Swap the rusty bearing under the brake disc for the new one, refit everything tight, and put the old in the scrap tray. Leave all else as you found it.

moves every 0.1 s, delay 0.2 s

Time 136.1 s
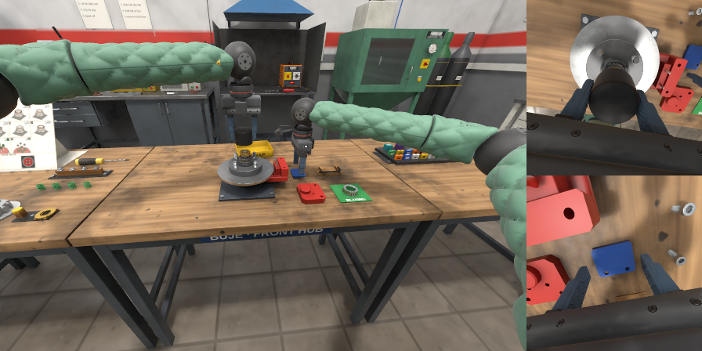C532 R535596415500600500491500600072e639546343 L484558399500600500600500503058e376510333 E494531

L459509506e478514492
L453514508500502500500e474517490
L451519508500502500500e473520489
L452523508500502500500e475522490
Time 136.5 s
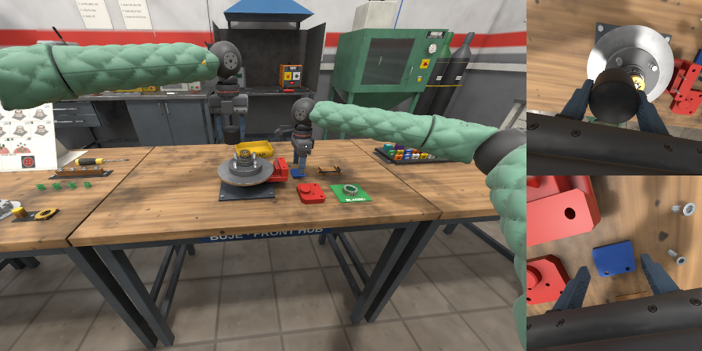C532 R535596415500600500491500600072e639546343 L473559401500600500600500501058e369512329 E494531

L455528507500502500500e477523491
L458531506500502500500e479524492
L462536505500502500500e482526494
L466540505500502500500e485527496
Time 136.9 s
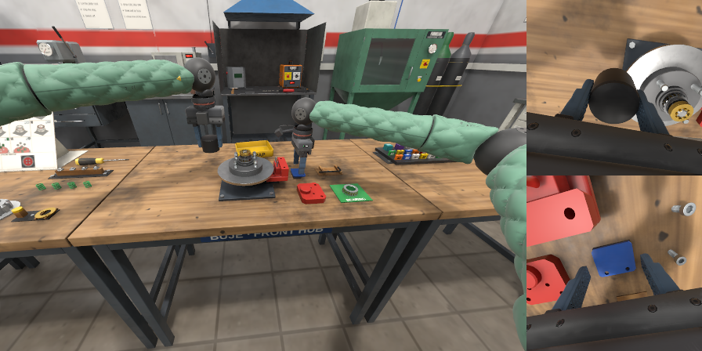C532 R536596415500600500491500600072e640546343 L453569405501600500600499498058e356519323 E494531

L476543504e490525499
L486541502e496522503
L494534500
L498525499
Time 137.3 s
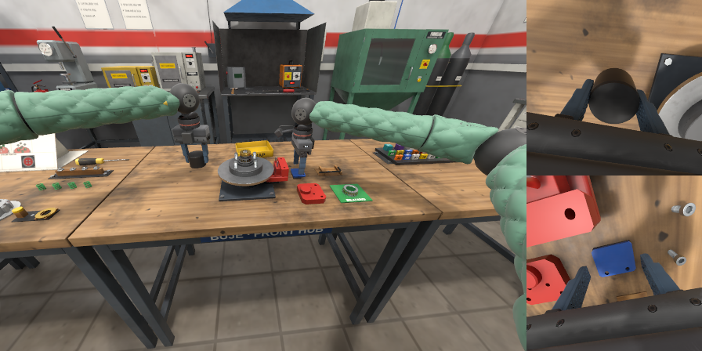C532 R536596415500600500491500600072e640546343 L439587408501600500600499495058e349529319 E494531

L501517498
L501510499
L500504499
hold
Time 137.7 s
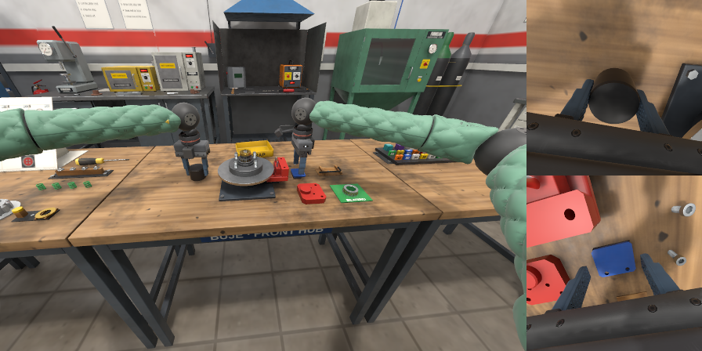C532 R536596415500600500491500600072e640546343 L438599408500600500600500495058e347534319 E494531

hold
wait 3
L501498500
hold
hold
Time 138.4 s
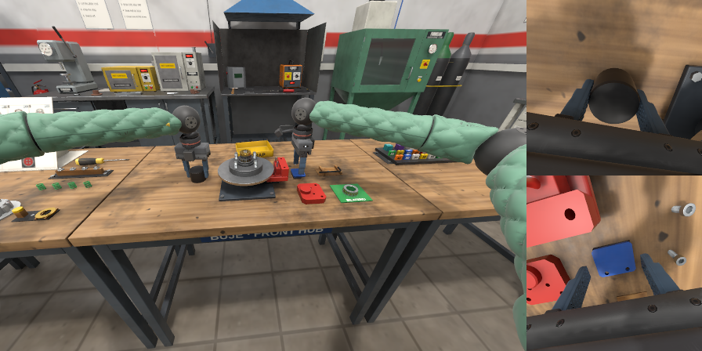C532 R536596415500600500491500600072e640546343 L438600408500600500600500495058e347535319 E494531

hold
L500499499500500500513
hold
hold
hold
